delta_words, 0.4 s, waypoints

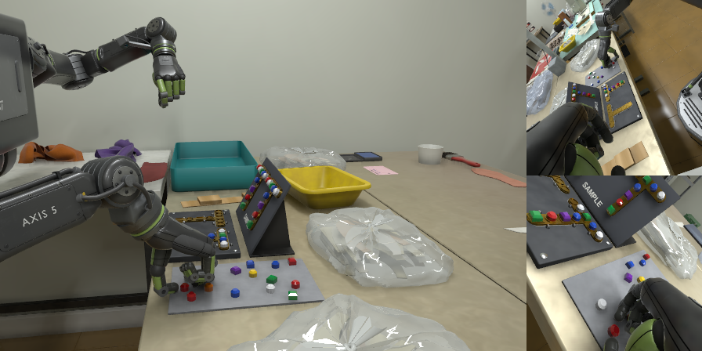R -121 337 626, 0 100 0, 81 0 58, 11, tips 17 29 106, 17 65 108, 6 44 74, -10 40 66, -21 39 60. L -258 100 1158, 0 100 0, -32 0 95, 17, tips 17 -25 106, 17 -70 108, 6 -44 74, -10 -40 66, -21 -39 59. Base. Camera 1098, 0 23 97, 100 0 0

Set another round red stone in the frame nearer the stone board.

R right 0 tipaway 0 close 8t500505500i501494500m500500500r500500500l500500500 L open 1i500500500m500500500r500500500l500499499 B500500500
